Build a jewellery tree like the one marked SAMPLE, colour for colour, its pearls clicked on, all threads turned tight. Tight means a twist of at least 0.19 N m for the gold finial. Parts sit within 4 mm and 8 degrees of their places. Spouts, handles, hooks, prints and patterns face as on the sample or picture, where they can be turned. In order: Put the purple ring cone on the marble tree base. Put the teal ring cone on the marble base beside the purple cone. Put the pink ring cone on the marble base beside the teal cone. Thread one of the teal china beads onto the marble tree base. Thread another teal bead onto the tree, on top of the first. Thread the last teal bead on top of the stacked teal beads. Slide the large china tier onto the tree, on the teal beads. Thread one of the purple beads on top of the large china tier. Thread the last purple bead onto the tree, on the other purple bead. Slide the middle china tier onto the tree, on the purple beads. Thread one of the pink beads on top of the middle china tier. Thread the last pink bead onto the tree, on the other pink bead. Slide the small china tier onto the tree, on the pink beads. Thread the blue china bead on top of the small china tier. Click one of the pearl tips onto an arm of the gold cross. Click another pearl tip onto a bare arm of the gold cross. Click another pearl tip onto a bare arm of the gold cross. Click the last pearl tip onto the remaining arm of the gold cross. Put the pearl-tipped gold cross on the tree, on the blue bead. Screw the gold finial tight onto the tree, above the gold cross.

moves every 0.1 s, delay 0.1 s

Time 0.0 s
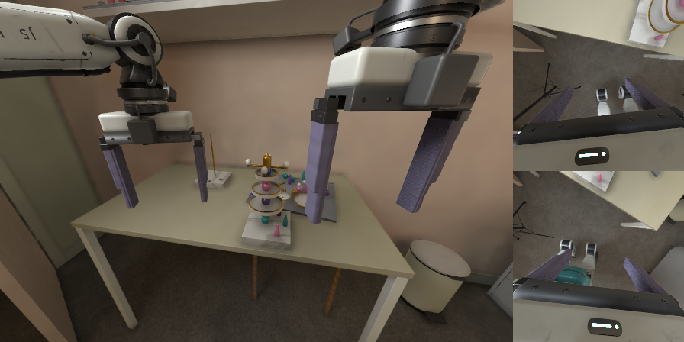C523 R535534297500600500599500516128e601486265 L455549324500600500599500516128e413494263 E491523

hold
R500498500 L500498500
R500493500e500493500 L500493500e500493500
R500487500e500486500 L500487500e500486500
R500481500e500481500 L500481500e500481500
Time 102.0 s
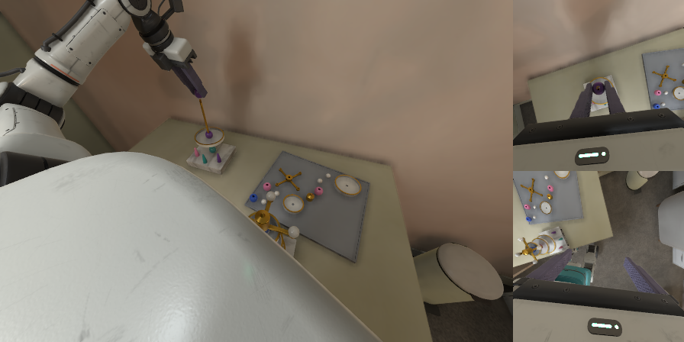C548 R578524244500600500572500430128e591476173 L450566397522590538588499452030e395540319 E545549

hold
hold
L501502499
L501506499
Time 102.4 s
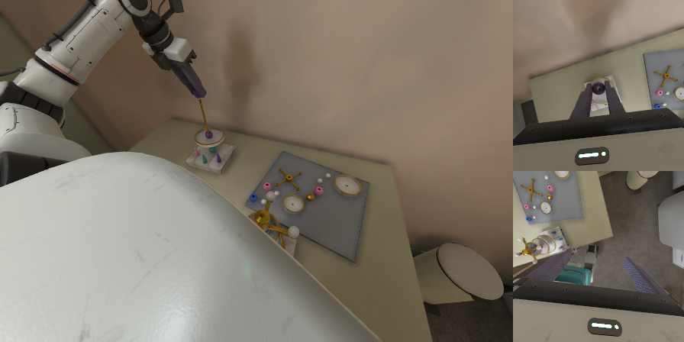C548 R578524244500600500572500430128e591476173 L451566397521590538588500452030e395540319 E545549

L501511499
L500517499
L500528499
L500539501
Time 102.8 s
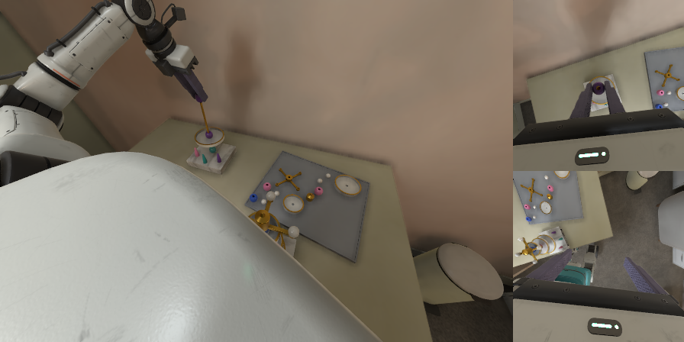C548 R578524244500600500572500430128e591476173 L451572397521590538588500452030e393542317 E545549

L500545500e493511489
L500546500e494510490
L501542500e496506493
L500536500
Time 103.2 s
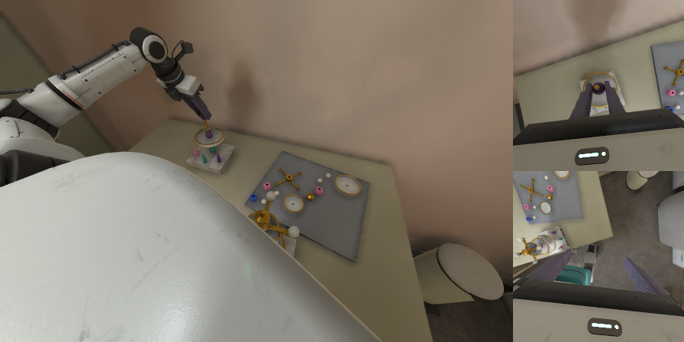C548 R578524244500600500572500430128e591476173 L451592397521590538588500452030e391545312 E545549

L500526500
L500517500500500500510
L500508500
L500503500
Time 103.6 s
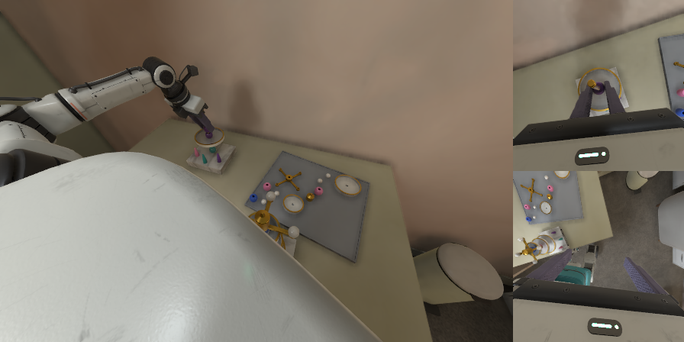C548 R578524244500600500572500430128e591476173 L451602397521590538588500452030e390545312 E545549

hold
L500501500
hold
hold
hold
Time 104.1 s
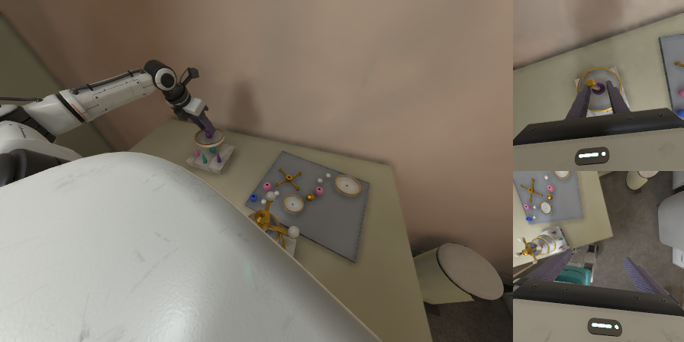C548 R578524244500600500572500430128e591476173 L451603397521590538588500452040e390545312 E545549

hold
L497494495
L496486488
L502480479500502500500
L511478473500503500500
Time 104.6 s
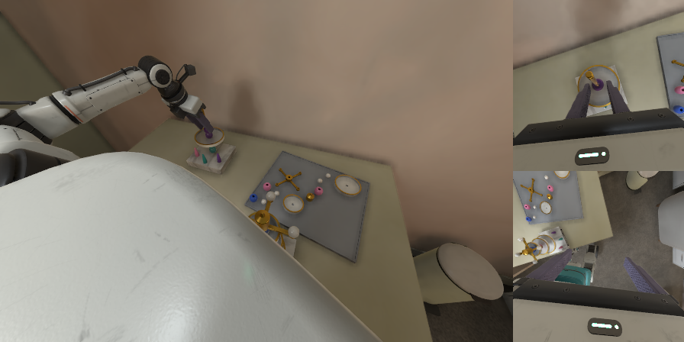C548 R578524244500600500572500430128e591476173 L450599393521590538588500452040e389546310 E545549

L528488474499504501500e502502503
L543500478499505501500
L551508483499506500500
L551512485499506500500
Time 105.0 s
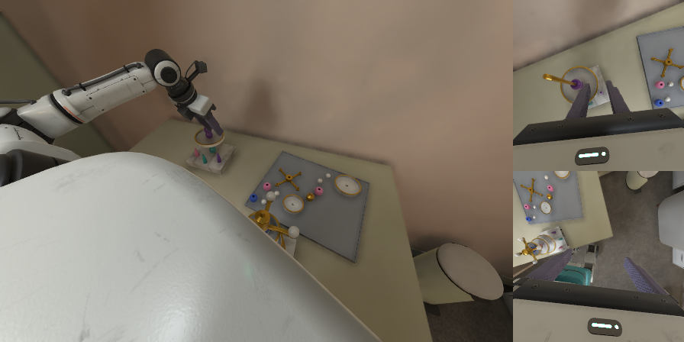C548 R578524244500600500572500430128e591476173 L467596382523590536584500445040e391544313 E545549

L551512486499506500500
L552513487499506500500
L552513487499505500500
L551513488500505500500
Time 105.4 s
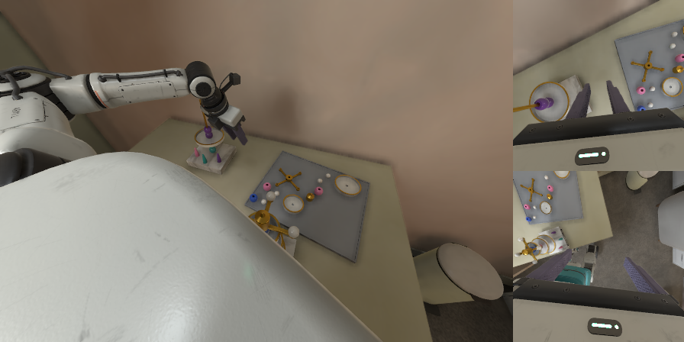C548 R578524244500600500572500430128e591476173 L487601377525591533579500439040e399537323 E545549

L551513488500506500500
L551512487499506500500
L551512487499505499500
L552512487499505499540
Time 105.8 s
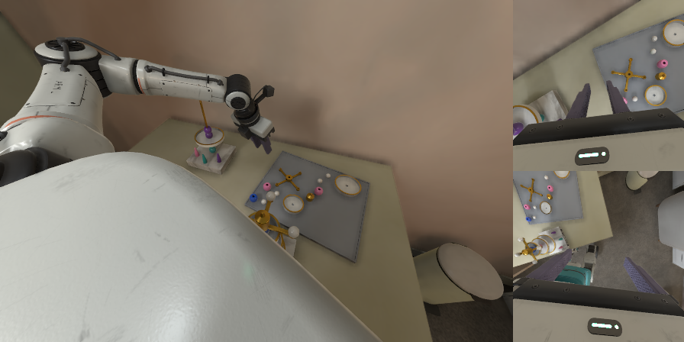C548 R578524244500600500572500430128e591476173 L512607371527591530574500432040e422528339 E545549

L551512488500506500540
L551512488500506500540e552496513
L551512487500505500540e552496509
L551513487499505500540e552499505
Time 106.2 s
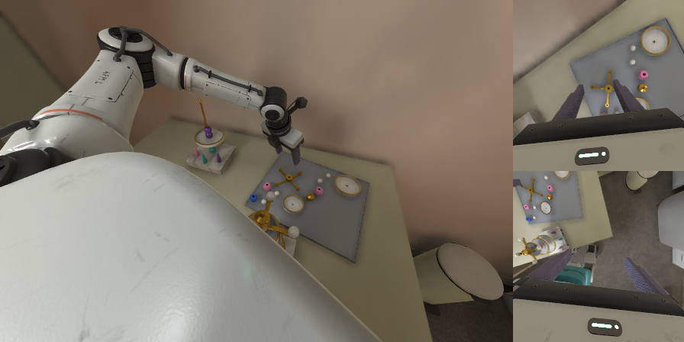C548 R578524244500600500572500430128e591476173 L532612366529592527568500427080e439526344 E545549

L551513488499506500500
L551512488500506500500
L551512487500505500500
L551512487500505500500
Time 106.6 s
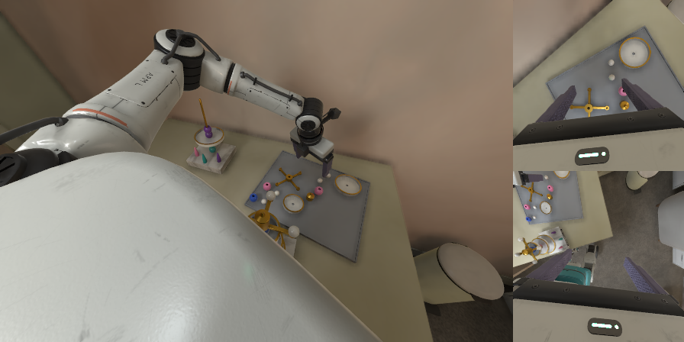C548 R578523244500600500572500430128e591476173 L555618361530592524562500422112e462527346 E545549

L550512488500506500500e548512488
L550512488500506500500e547512484
L549512489500505499500
L544511490500504500500
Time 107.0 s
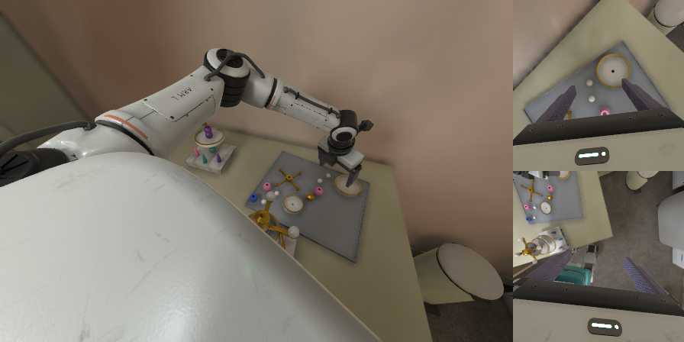C548 R578524244500600500572500430128e591476173 L578624355531593521556500417112e484533340 E545549

L533508492500503500500
L522505495500502499500
L511502499501502499500
hold
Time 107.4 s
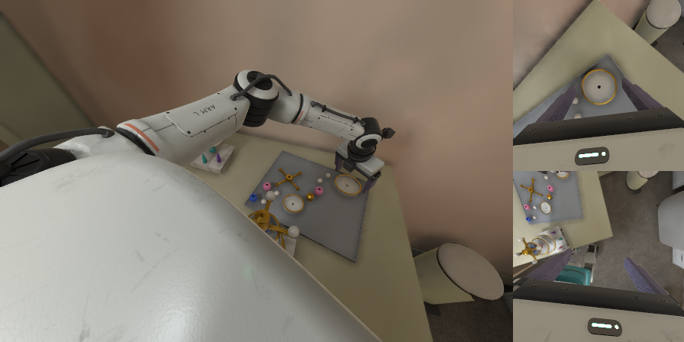C548 R578524244500600500572500430128e591476173 L591627352532593519552500415112e498539333 E545549

hold
hold
hold
hold
L500505501
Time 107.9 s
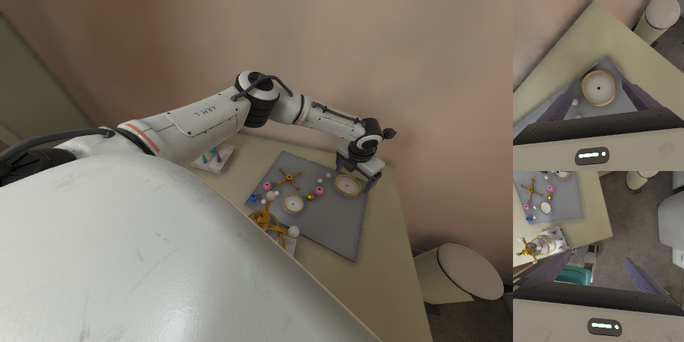C548 R578524244500600500572500430128e591476173 L591627352532593519551500414112e498540332 E545549

L500510501
L500514500
L500516501
L500514501
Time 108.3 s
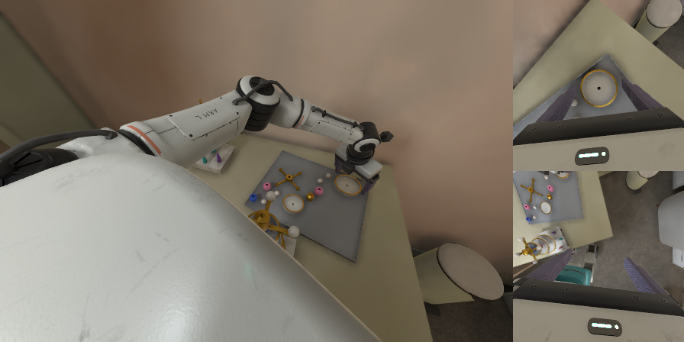C548 R578524244500600500572500430128e591476173 L591631352532593519551500414112e499542332 E545549

L499510500500499500460
L500505500500500500460
L500503500500500500460
L500502500500500500460
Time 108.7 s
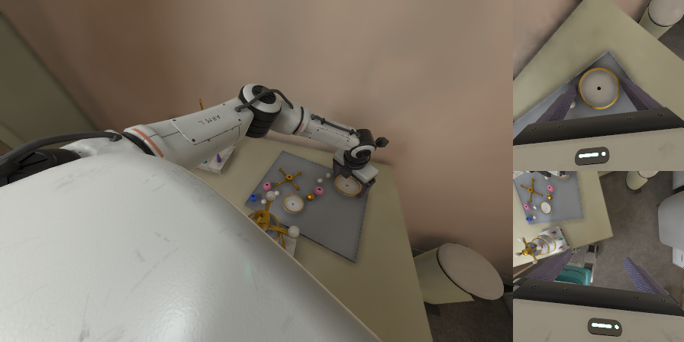C548 R578524244500600500572500430128e591476173 L591635353532593519552500414097e500545331 E545549

L500501499500500500490
L500501499500500500490
L500501500500500500490
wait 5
L499494500e501491501
L496485501500499500500e496485505
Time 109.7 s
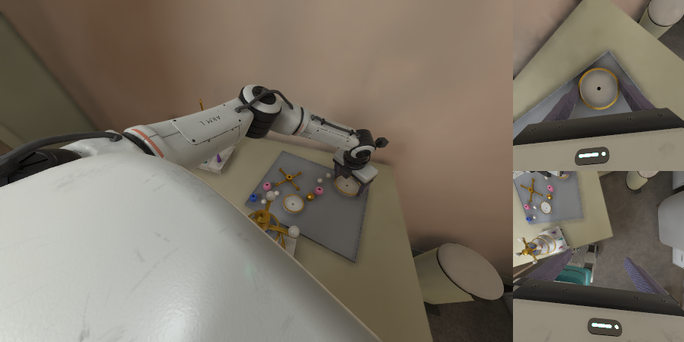C548 R578524244500600500572500430128e591476173 L591635352532593519552500414096e500545331 E545549

L485475506500498500500
L472471509500497500500
L463470512500496500500
L458473514499496500500
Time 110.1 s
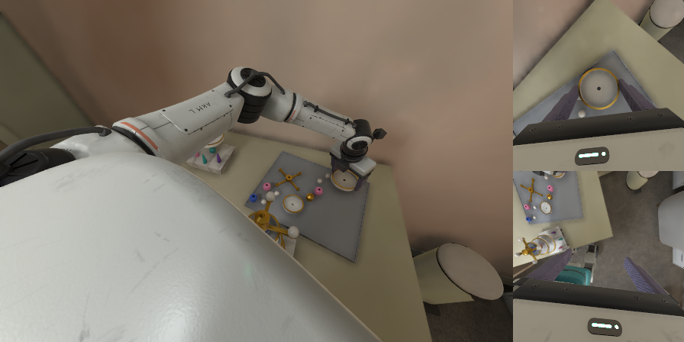C548 R578524244500600500572500430128e591476173 L584627354532593521554500416096e493537336 E545549

L456475515499495501500
L455476515500495501500e457480513
L455476515500495501500e457479509
L455476515500495500500
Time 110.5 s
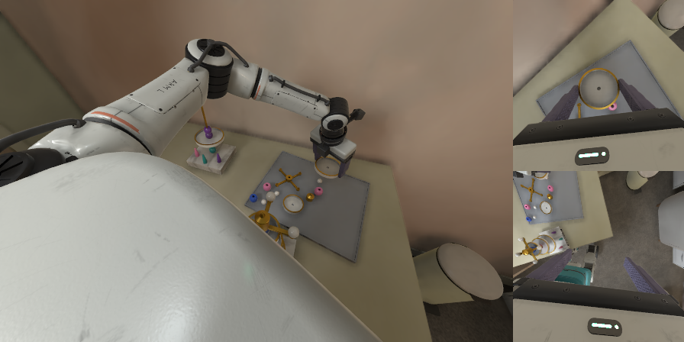C548 R578524244500600500572500430128e591476173 L565616360530593523560500420096e474529344 E545549

L454476515499495500500
L454476515499495501500
L455477515500495501500
L456477515500495501500e457492496
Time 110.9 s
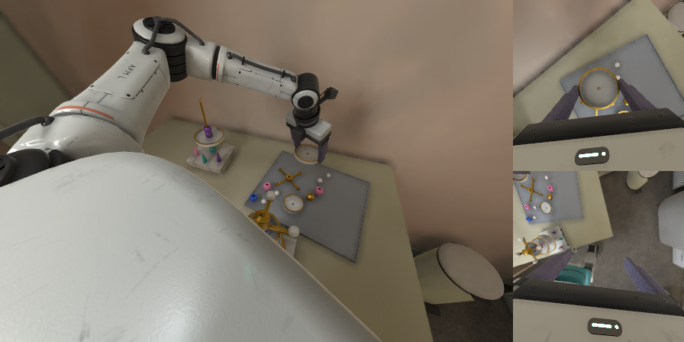C548 R578523244500600500572500430128e591476173 L545604367529593524566499425096e454522345 E545549

L455476515500495500500e456493493
L455476515500495500500
L455477515500495501500
L455477515500495501500
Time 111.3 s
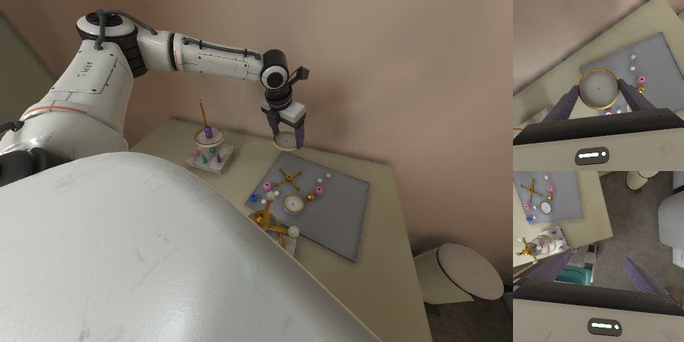C548 R578524244500600500572500430128e591476173 L526594373527592527571499430096e434521342 E545549

L455477515500495501500
L455476515500495500500
L455476515500495500500
L455477515500495501500
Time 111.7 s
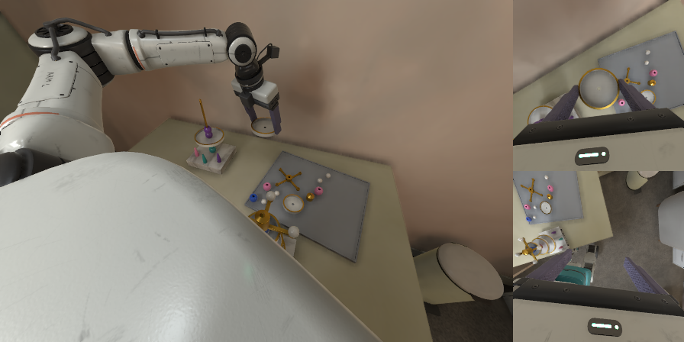C548 R578524244500600500572500430128e591476173 L506584379525593528576500435096e417524336 E545549

L456477515500495501500
L456477515500495501500
L455477515500495500500
L455477515500495500500
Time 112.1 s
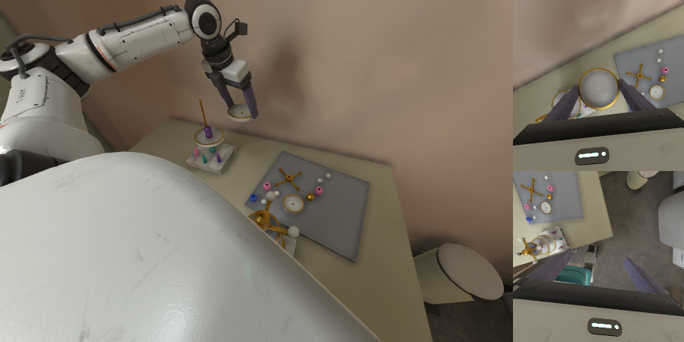C548 R578524244500600500572500430128e591476173 L486574386522593530581500441096e407529330 E545549

L454479515500495501500
L454482515500495501500
L455489515500495500500
L458497514500495501500
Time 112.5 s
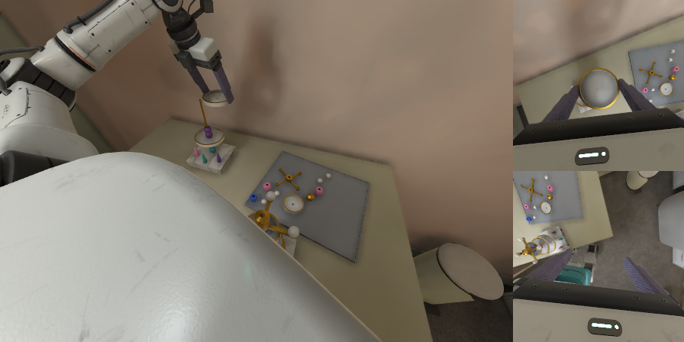C548 R578524244500600500572500430128e591476173 L465565392520593531585499447096e401533325 E545549

L468503511501496501500
L480506507501497500500
L491505503
L498501501
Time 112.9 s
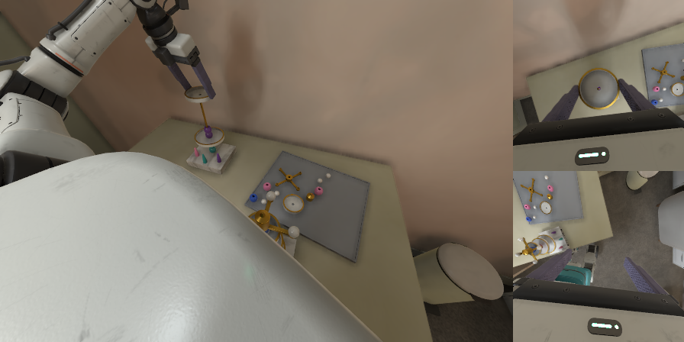C548 R578524244500600500572500430128e591476173 L451565396519593533588499452096e397537321 E545549

L500500500500500501500
hold
L501500500
L501502500
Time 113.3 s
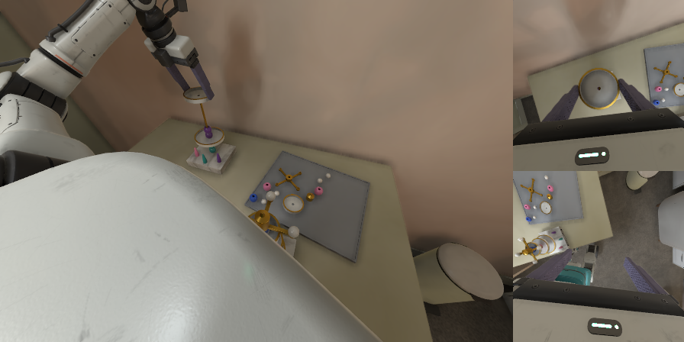C548 R578524244500600500572500430128e591476173 L450566397518593533588500452096e397537321 E545549

L501505499
L501507499
L500507500
L500508500
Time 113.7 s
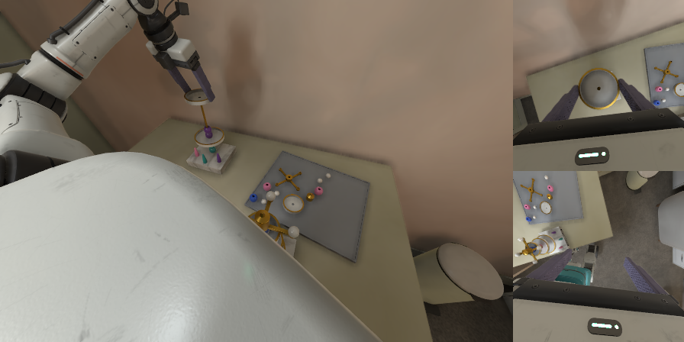C548 R578524244500600500572500430128e591476173 L451568397518593533588500452096e397537321 E545549

L500508500
L500507500
L500506500
L500504500
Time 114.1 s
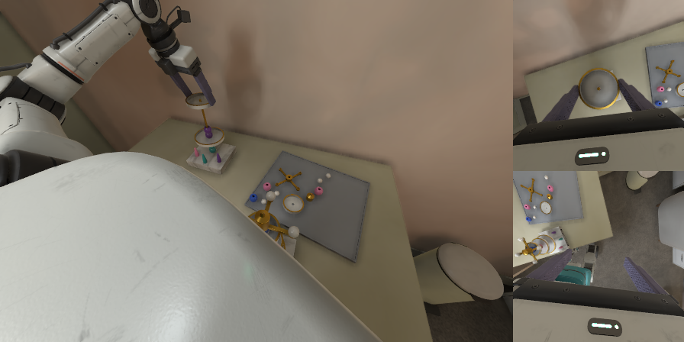C548 R578524244500600500572500430128e591476173 L451572397518593533588500452096e396538320 E545549

hold
hold
hold
L500506500
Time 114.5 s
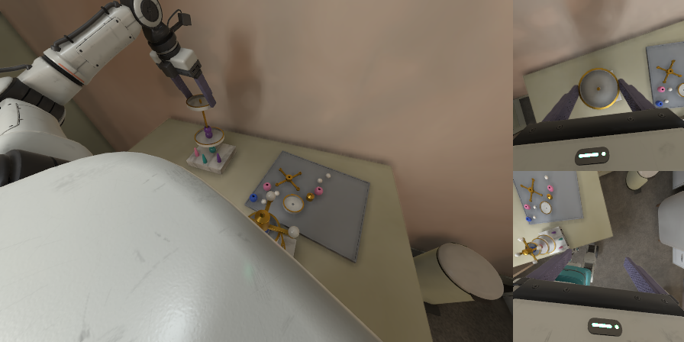C548 R578524244500600500572500430128e591476173 L451572397518593533588500452096e396538320 E545549

L500515500
L500528500
L500536500
L500538500
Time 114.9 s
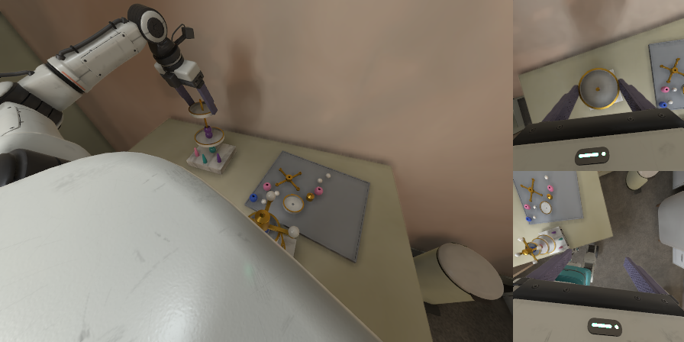C548 R578524244500600500572500430128e591476173 L451584397518593533588500452096e394540317 E545549

L500534500
L500525500
L500516499500500500511e499504498
L500509499e500506499
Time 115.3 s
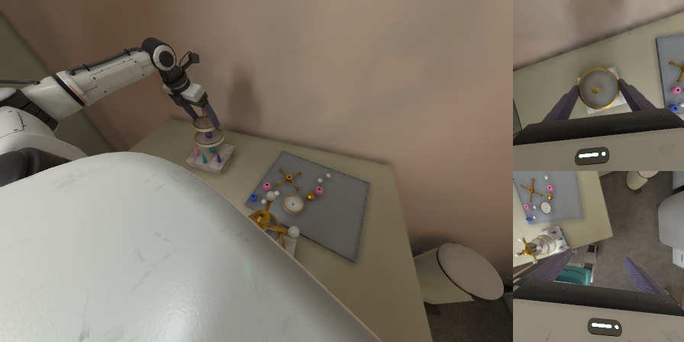C548 R578524244500600500572500430128e591476173 L451595397518593533588500452096e393540316 E545549

L500504500e500501500
Le500499500
hold
hold
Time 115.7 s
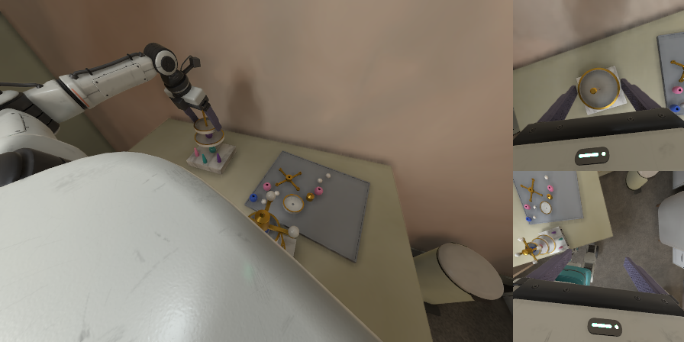C548 R578524244500600500572500430128e591476173 L451597397518593533588500452107e393541316 E545549

hold
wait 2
L498493497
L496485492
L496475485
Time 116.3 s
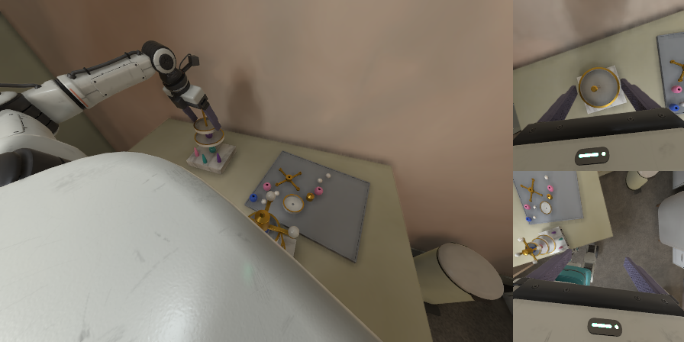C548 R578524244500600500572500430128e591476173 L450595396518593533588500452107e392542315 E545549

L500469478500502499500
L515477473500503499500
L531490471500504500500
L541503475500505500500e505496508
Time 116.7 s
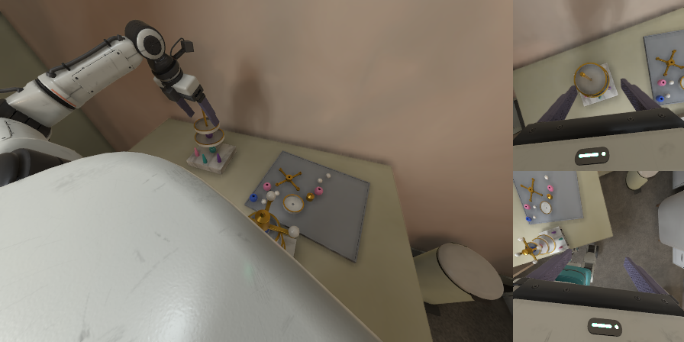C548 R578524244500600500572500430128e591476173 L454584386520592533586500450107e390543312 E545549

L545513479500505500500e509495513
L546518482501504499500
L546519482501504499500
L546520482500505499500
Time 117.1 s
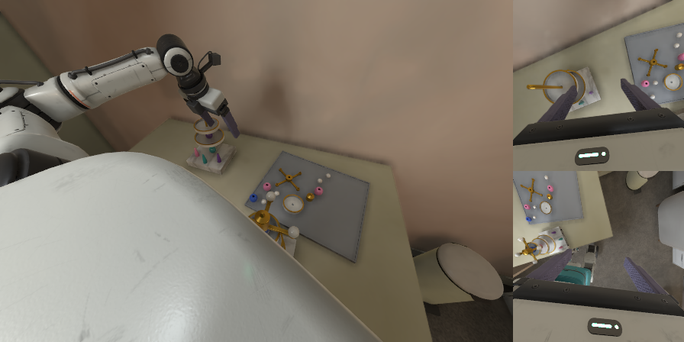C548 R578524244500600500572500430128e591476173 L474590377522592533583501444107e394541317 E545549

L546519483500505499500
L545519483500504499500
L545519483500505499460
L545519483501505499460
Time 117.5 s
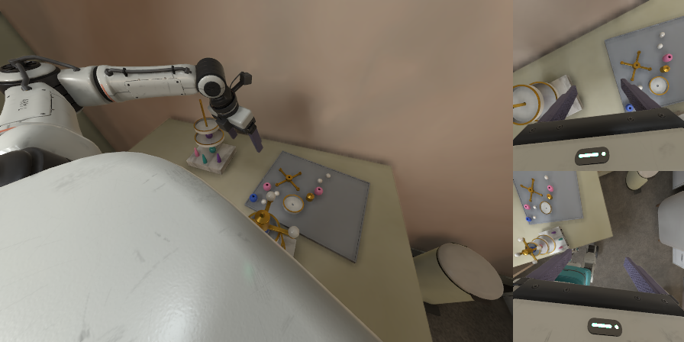C548 R578524244500600500572500430128e591476173 L494599369524592532579500439107e403534327 E545549

L545519483501504499460
L545520483500504499500e540488522
L545519483500505499460
L545517484501505499478
